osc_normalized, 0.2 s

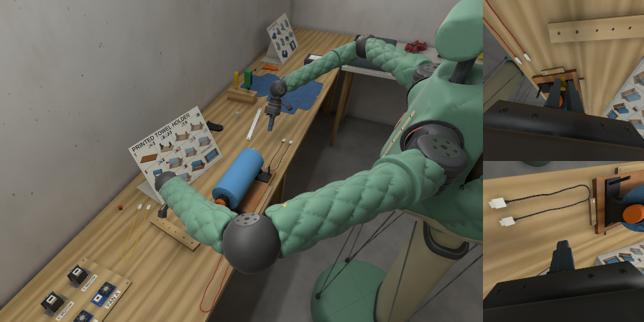R 712 -273 124, 0 42 -91, -1 91 42, 0. L 770 393 153, -16 -30 -94, 88 -47 0, 13. Base. Camera 272 1005 1098, 32 -67 -67, -90 -43 -1

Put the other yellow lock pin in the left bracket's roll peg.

[0.000, 0.000, 0.000, 0.000, 0.000, 0.000, 1.00, -0.065, -0.201, 0.190, 0.006, -0.004, 0.218, 0.99, 0.000, 0.000, 0.000]
